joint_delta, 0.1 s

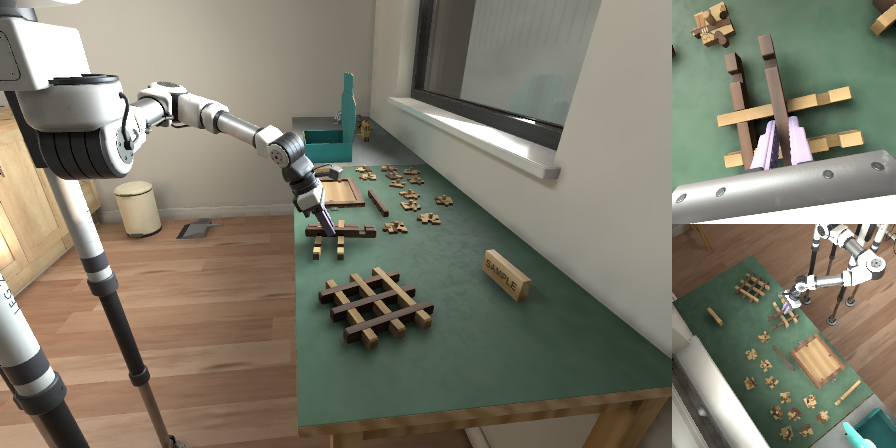R joints -84 95 102 131 110 55 -36, 674 95 858, 43 -13 -90, -29 -96 0, 14. Torso joints 634. Base. Camera 483 -647 1254, 24 86 -45, 96 -26 1

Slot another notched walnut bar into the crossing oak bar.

R501497504500507499497486 B500500500
